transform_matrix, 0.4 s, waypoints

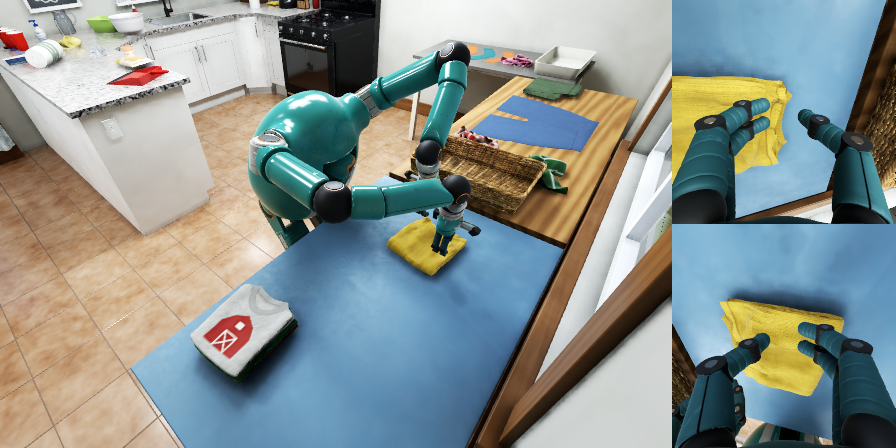R 566 3 869, -3 23 -97, 7 -97 -23, 30, tips 0 -24 145, 12 23 147, -12 23 147. L 433 127 863, 2 24 -97, 4 97 24, 31, tips 0 24 145, 12 -23 146, -12 -23 146. Base. Camera 813 -716 1574, -52 54 -66, 74 68 -3
right matrix: 0.997 0.066 -0.031 0.566 0.071 -0.971 0.228 0.003 -0.015 -0.230 -0.973 0.869; gripper: 0.030; thumb: 0.000 -0.024 0.145; index: 0.012 0.023 0.147; middle: -0.012 0.023 0.147
left matrix: -0.999 0.040 0.020 0.433 0.044 0.970 0.239 0.127 -0.010 0.240 -0.971 0.863; gripper: 0.031; thumb: 0.000 0.024 0.145; index: 0.012 -0.023 0.146; middle: -0.012 -0.023 0.146
base: 0.000 0.000 0.000

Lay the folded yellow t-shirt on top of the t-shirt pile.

right matrix: 0.998 0.055 -0.027 0.562 0.060 -0.970 0.235 -0.008 -0.013 -0.236 -0.972 0.862; gripper: 0.020; thumb: 0.000 -0.020 0.144; index: 0.012 0.020 0.146; middle: -0.012 0.019 0.146
left matrix: -0.995 0.093 0.035 0.431 0.099 0.965 0.244 0.096 -0.011 0.247 -0.969 0.863; gripper: 0.016; thumb: 0.000 0.018 0.144; index: 0.012 -0.018 0.146; middle: -0.012 -0.018 0.146
